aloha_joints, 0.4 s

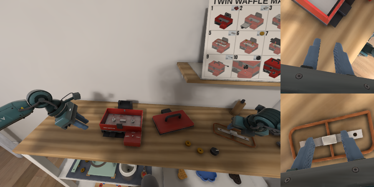R joints 50 76 -65 99 -125 59 56, 494 -472 45, 43 -19 -88, -41 -91 -1, 50. L joints 29 72 -31 112 -89 73 -38, 424 295 105, 19 -43 -88, -92 -40 0, 26. Torso joints 437. Base. Head 4 36. Camera 117 6 521, 81 6 -58, 7 -100 0
[0.504, 1.248, -0.538, 1.954, -1.547, 1.269, -0.660, 0.24, 0.870, 1.327, -1.140, 1.728, -2.177, 1.027, 0.970, 0.45, 0.437, 0.000, 0.000, 0.000, 0.073, 0.621]

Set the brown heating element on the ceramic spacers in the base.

[0.504, 1.248, -0.538, 1.955, -1.547, 1.269, -0.660, 0.24, 0.834, 1.300, -1.156, 1.690, -2.211, 0.979, 0.989, 0.45, 0.437, 0.000, 0.000, 0.000, 0.073, 0.624]
